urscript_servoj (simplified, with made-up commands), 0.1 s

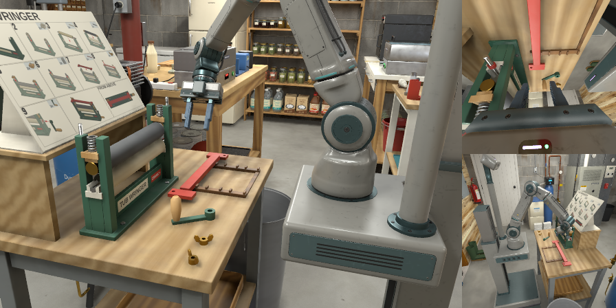R joints 5 22 -24 113 39 72 36, 458 -66 176, -4 55 -83, -100 -7 0, 44. Torso joints 466. Base. Camera 92 895 461, 25 -91 -34, -96 -27 2
servoj([0.0954, 0.3898, -0.4113, 1.9768, 0.6776, 1.2515, 0.6320])
rq_move(153)
set_torso([0.466])
set_base([0.000, 0.000, 0.0000])

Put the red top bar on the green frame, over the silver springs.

servoj([0.1548, 0.5088, -0.3930, 2.0026, 0.7715, 1.1716, 0.5327])
set_base([0.000, 0.000, -0.0002])
